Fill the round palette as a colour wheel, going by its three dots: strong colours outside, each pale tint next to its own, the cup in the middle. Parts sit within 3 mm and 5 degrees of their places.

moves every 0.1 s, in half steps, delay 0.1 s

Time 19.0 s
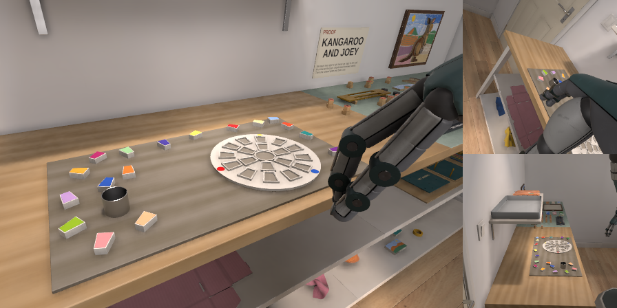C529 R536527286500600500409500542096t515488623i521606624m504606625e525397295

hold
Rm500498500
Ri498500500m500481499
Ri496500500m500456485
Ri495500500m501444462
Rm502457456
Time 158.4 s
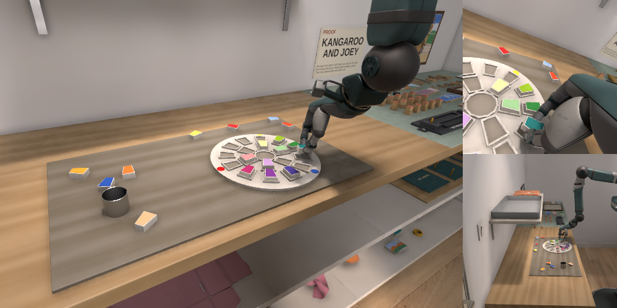C529 R545566391476597503500497600007t515532624i515563626m507545566e561429362

R503514500
R502512501
R500510500
R500508500
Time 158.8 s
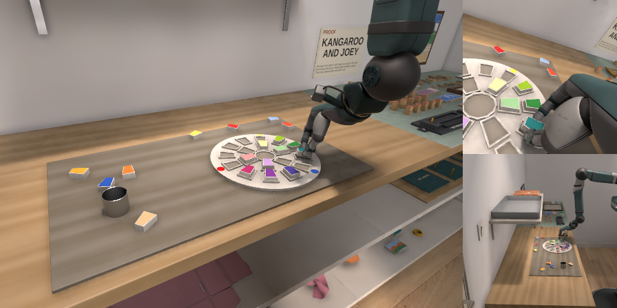C529 R546569391471596504506497600007t515532624i515563626m507545566e562432363

R500506500
Rt501504500i501495499
Rt500501500i500498500
Rt500499500i500501500
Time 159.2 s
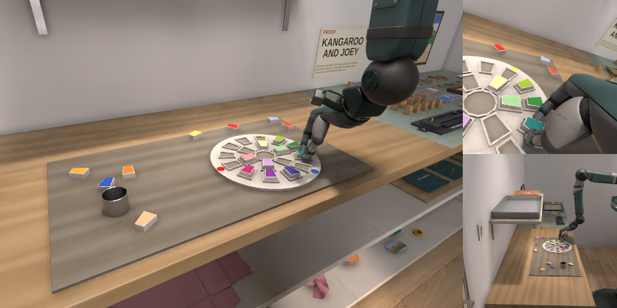C529 R546570391471596504506497600007t515532624i515563626m507545566e562433363

Rt500497500i500503500
Rt500495500i500505500
Rt500493500i500507500m500500502
Rt500495500i500504500m500501503
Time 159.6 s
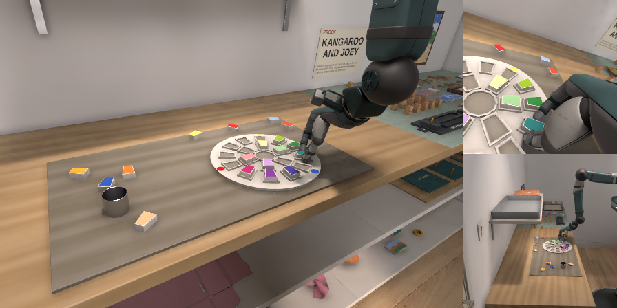C529 R546570391471596504506497600011t515529625i515566626m507545566e562433363

R499500502t500498500m500499506
hold
Rm499500502
Rm499500502
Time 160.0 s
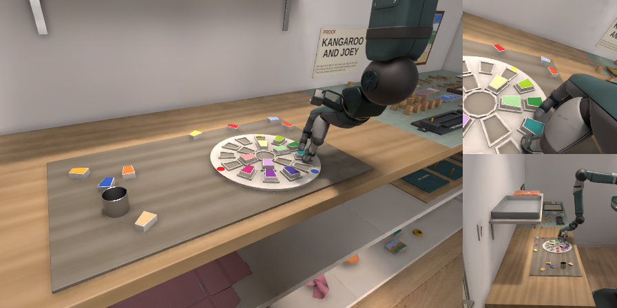C529 R546570391471596504506497600017t515524625i515570626m507544572e562433363

hold
Rm500500502
Rm500500501
Rm500500501
R498498499
R498488499
R499476502t500495500i500504500
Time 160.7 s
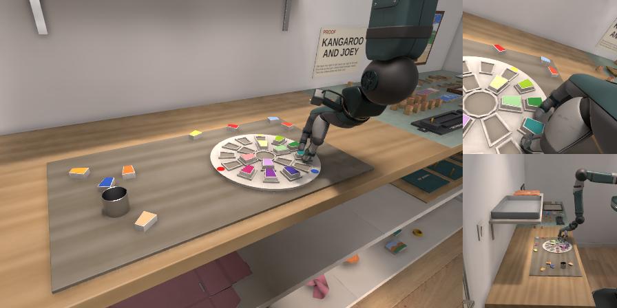C529 R545570391471596504506497600017t515525625i516570626m506544574e561433363

R491468511500492494500
R477468523500478484500
R453474544503456469500
R431482564507436458500
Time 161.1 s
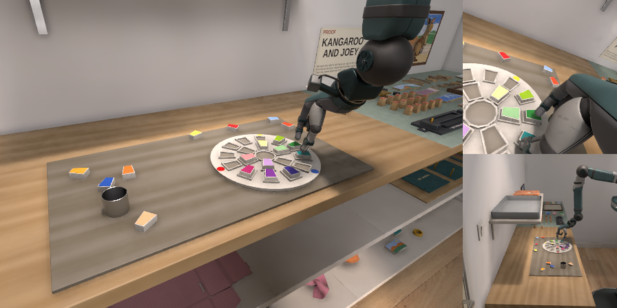C529 R543564394478598502495497600023t515520625i516574626m506544574e561427361

R416490575515424449500
R409494580523416449500
R409500580533414449500
R412506577543418453500
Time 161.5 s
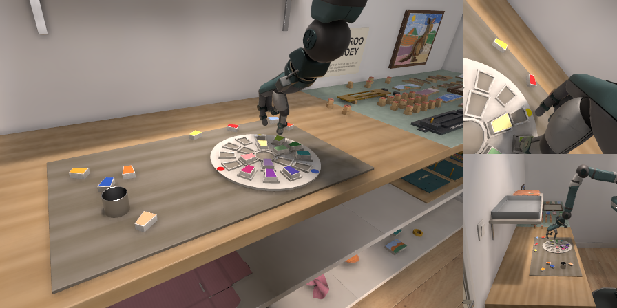C529 R526562411511599512441497581024t515520625i516574626m506544574e553426358

R420516568551426460500
R428522559554436465500
R448528542547456477500
R468532525533474486500
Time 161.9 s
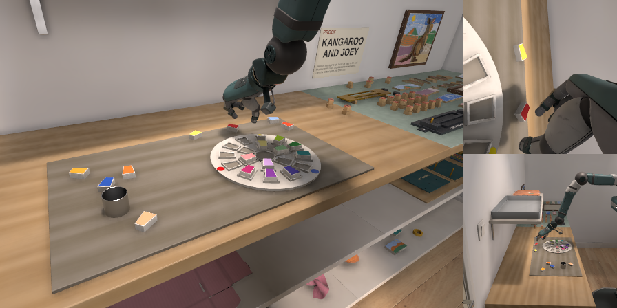C529 R511565426522582553409498541024t515520625i516574626m506544574e546438357

R486522509518488494500
R496510502
hold
hold
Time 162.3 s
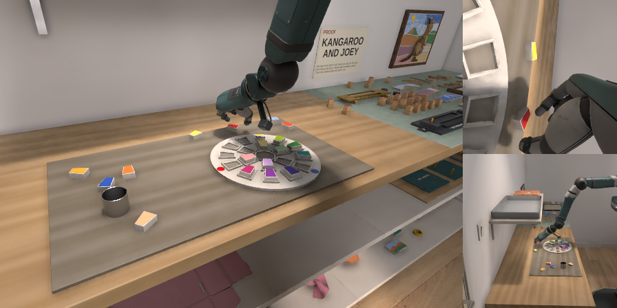C529 R508568429520574564406498533024t515520625i516574626m506544574e544447357

R490504502500498500500
R481510507
R485516505
R494518500t500507500i499493500
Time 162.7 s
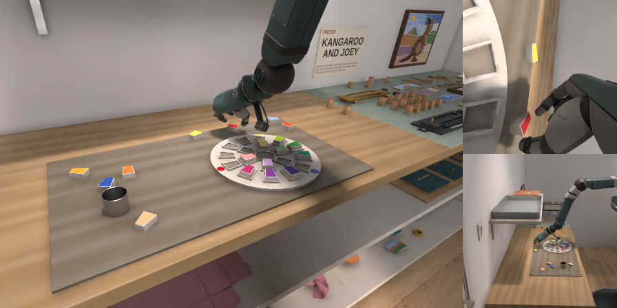C529 R506570430520574564405498532024t515520625i516574626m506544574e544449356

R500514500
R500510500t500507500i500492500
Rt500506499i500492499
Rt500503499i500494498
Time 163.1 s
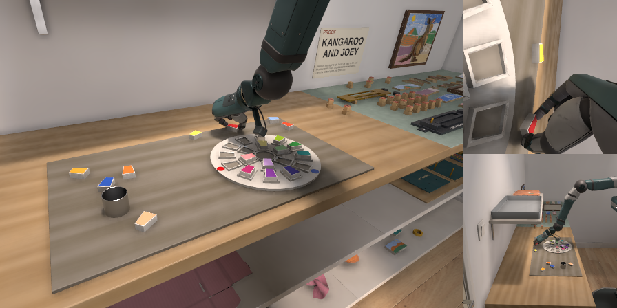C529 R506572430520574564405498532015t515525625i515568626m506544574e543452356

Rt501506499i501492498m500500498
Rm500500497
R500500500490506505500t501507499i501494499m500500497
R500498503478516510500t501506499m500500497
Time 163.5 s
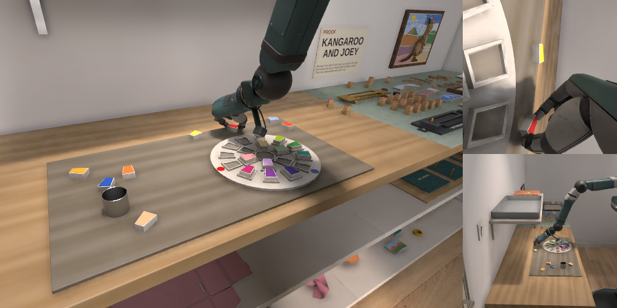C529 R506572430520575563405498532015t514525625i515566626m506544572e543452356

R501496508460532518500
R501496511449548528500m500500497
R502498513447560536500
R504498511452568540500m500500497
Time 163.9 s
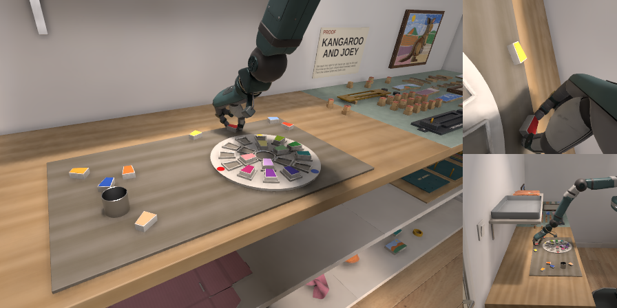C529 R506572430519592533418496557015t514525625i515566626m506544569e545450357

R506500508460570542500
R508500507466572545500
R509502505474572549500
R509502502481572552500
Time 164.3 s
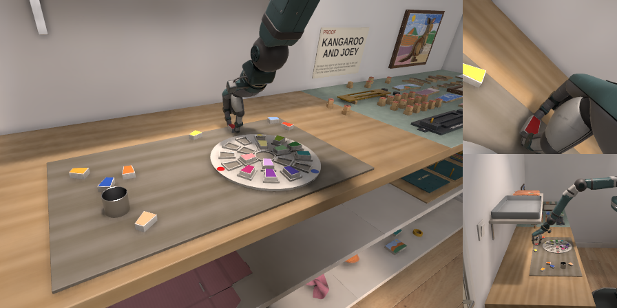C529 R506572431496600501458497591015t515525625i515566626m506544567e547450358

R510504498489570559500
R511506496496566563500
R512510495503560566500
R512510495509552569500
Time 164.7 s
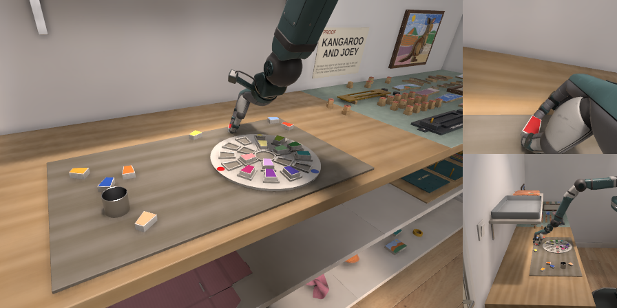C529 R506573431455589506507497600015t515525625i515566626m506544567e549451359

R508510494510536556500
R505508497508522539500t500504499i500496499
R501504498507510519500t500501500i500499500
R502500501t500499500i500501500
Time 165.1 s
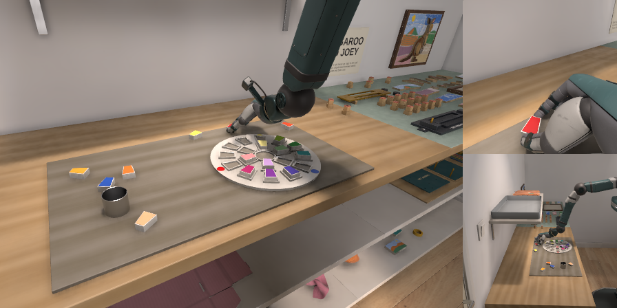C529 R507573430431568525532498595015t516525625i515566626m506544567e550458359

R500488500502500501500t499497500i500503500
R500476500500500500500t499500500i500501500
R499470502498496493500t500498500i500502500
R499468502496492483500t500501500m500500502
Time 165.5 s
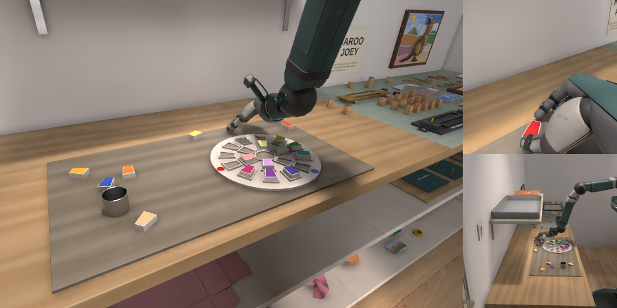C529 R507570430430567525532498595018t515523625i515569626m506544567e550457359

R497472503492482469500
R496474505490474457500m500500502
R493478505490460444500m500500502
R492480503494448437500m500500502
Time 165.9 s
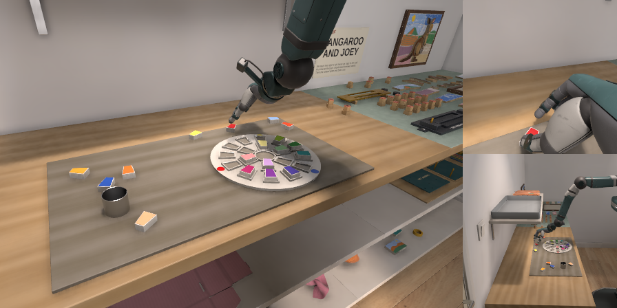C529 R507565431446584512517497598018t515524625i515570626m506544569e550446360

R493484502501438438500m500500502
R494486500507434440500i500499499m500500502
R494490498514430444500m500500502
R493494496522428447500m500500502
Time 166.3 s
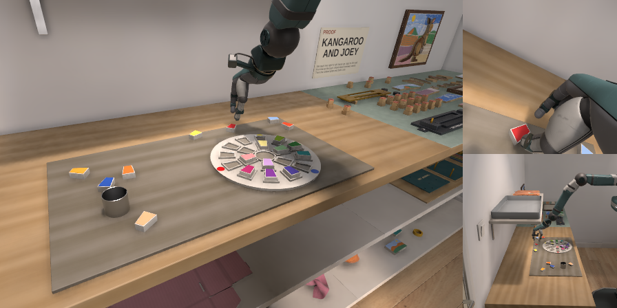C529 R507562430486599499471497596017t515524625i515570625m506544571e549440359

R494502492529428451500m500500502
R497504492534428455500m500500502
R499508489541432459500m500500502
R501512487546438463500
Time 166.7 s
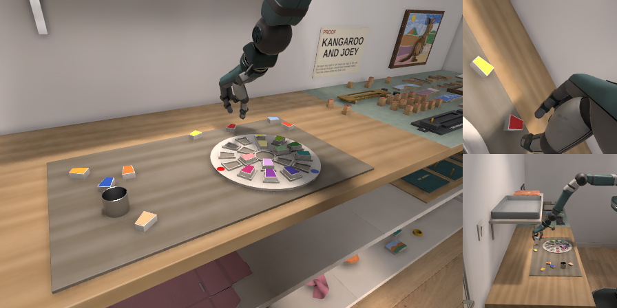C529 R508563430516596523426497567017t515524625i515569625m506543573e547439358

R502516489547450470500
R502518491544462477500
R502524494532474485500
R501526496519486490500
